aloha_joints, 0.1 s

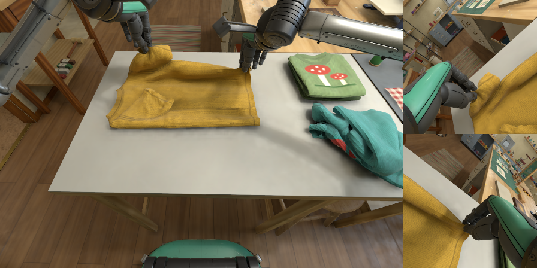R joints 95 45 -88 105 -134 70 -112, 602 -123 917, 12 0 -99, 99 0 12, 0, tips 15 42 124, 22 52 126, 4 52 126, -13 47 122, -27 49 110. L joints 65 37 -40 103 41 -80 31, 619 145 969, 15 -3 -99, -97 20 -16, 0, tips 16 -38 125, 22 -51 126, 5 -48 126, -13 -48 122, -28 -49 109. Torso joints 205. Base. Head 0 46. Camera 153 0 1241, 56 0 -83, 0 -100 0
[1.128, 0.647, -0.707, 1.793, 0.708, -1.396, 0.537, 0.00, 0.016, -0.038, 0.125, 0.022, -0.051, 0.126, 0.005, -0.048, 0.126, -0.013, -0.048, 0.122, -0.028, -0.049, 0.109, 1.660, 0.787, -1.534, 1.838, -2.335, 1.214, -1.958, 0.00, 0.015, 0.042, 0.124, 0.022, 0.052, 0.126, 0.004, 0.052, 0.126, -0.013, 0.047, 0.122, -0.027, 0.049, 0.110, 0.205, 0.000, 0.000, 0.000, -0.001, 0.801]

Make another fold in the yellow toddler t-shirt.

[1.073, 0.695, -0.692, 1.940, 0.644, -1.442, 0.659, 0.00, 0.021, -0.080, 0.099, 0.018, -0.024, 0.112, 0.005, -0.036, 0.118, -0.013, -0.047, 0.122, -0.028, -0.049, 0.109, 1.656, 0.814, -1.538, 1.899, -2.383, 1.221, -1.917, 0.00, 0.021, 0.084, 0.098, 0.018, 0.027, 0.113, 0.005, 0.039, 0.119, -0.013, 0.047, 0.122, -0.027, 0.049, 0.110, 0.205, 0.000, 0.000, 0.000, -0.001, 0.801]
